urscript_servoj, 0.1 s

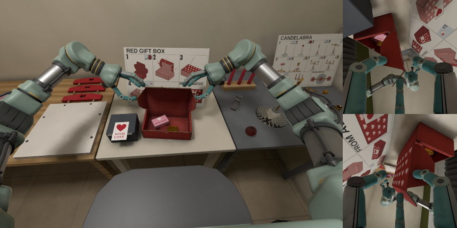R joints 68 37 -53 77 -97 95 18, 576 -115 182, -2 79 -61, -97 13 21, 67, tips 0 -41 147, 36 20 147, -36 21 146. L joints 73 37 -62 74 -89 92 15, 578 111 187, -6 -79 -61, 97 9 -21, 66, tips 0 41 146, 35 -20 146, -36 -21 147. Torso joints 289. Base. Camera 104 -4 561, 65 -4 -76, -6 -100 0
servoj([1.1945, 0.6431, -0.9314, 1.3414, -1.6946, 1.6566, 0.3224]) # right
rq_move(135) # right
set_thumb([0.000, -0.041, 0.147]) # right
set_index([0.036, 0.020, 0.147]) # right
set_middle([-0.036, 0.021, 0.146]) # right
servoj([1.2814, 0.6451, -1.0768, 1.2858, -1.5596, 1.6142, 0.2660]) # left
rq_move(136) # left
set_thumb([0.000, 0.041, 0.146]) # left
set_index([0.035, -0.020, 0.146]) # left
set_middle([-0.036, -0.021, 0.147]) # left
set_torso([0.289])
set_base([0.000, 0.000, 0.0000])

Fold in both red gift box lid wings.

servoj([1.1688, 0.6442, -0.9206, 1.4148, -1.7106, 1.6072, 0.3677]) # right
rq_move(137) # right
set_thumb([0.000, -0.040, 0.147]) # right
set_index([0.036, 0.021, 0.146]) # right
set_middle([-0.036, 0.020, 0.146]) # right
servoj([1.2949, 0.5866, -1.1036, 1.2201, -1.5674, 1.6325, 0.2050]) # left
rq_move(135) # left
set_thumb([0.000, 0.042, 0.146]) # left
set_base([0.000, 0.000, 0.0001])
